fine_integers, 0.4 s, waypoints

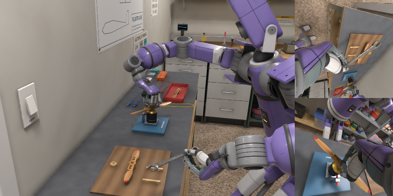R 462 -247 103, 1 -1 -100, -73 68 -1, 1, tips 16 34 106, 18 58 108, 7 43 65, -10 42 57. L 420 243 150, 43 -90 0, 0 0 100, 0, tips 16 -40 124, 24 -54 125, 6 -53 124, -10 -38 58. Base. Camera 623 916 583, -11 -93 -35, -99 12 1
46162,-24694,10329,-12541,28779,-123,145,1619,3424,10567,1831,5806,10785,675,4332,6464,-992,4167,5743,42008,24331,14997,15409,3463,3532,0,1623,-3961,12406,2406,-5378,12511,563,-5254,12421,-992,-3812,5841,0,0,0

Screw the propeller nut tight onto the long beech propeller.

46434,-24928,10338,776,31326,-132,93,1786,4093,10266,1942,5122,10451,675,4430,6369,-991,4252,5597,42049,24286,15019,15412,3461,3544,0,1803,-6421,11321,2075,-4199,12006,510,-4173,11814,-994,-3805,5839,-1,24,0
